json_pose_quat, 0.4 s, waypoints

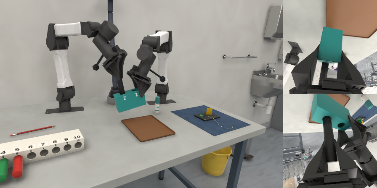R 306 -53 233, 39 56 -74, -70 69 16, 24. L 303 54 148, 0 -44 -90, 100 1 -1, 50. Camera 1154 -266 421, -89 34 -29, 34 94 5
{"right": {"position": [0.306, -0.053, 0.233], "rotation": [0.300, -0.333, 0.870, 0.205], "gripper": 0.024}, "left": {"position": [0.303, 0.054, 0.148], "rotation": [0.158, 0.685, 0.693, -0.162], "gripper": 0.050}}

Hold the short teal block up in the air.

{"right": {"position": [0.306, -0.052, 0.226], "rotation": [0.300, -0.335, 0.870, 0.202], "gripper": 0.014}, "left": {"position": [0.304, 0.054, 0.148], "rotation": [0.159, 0.688, 0.688, -0.166], "gripper": 0.040}}
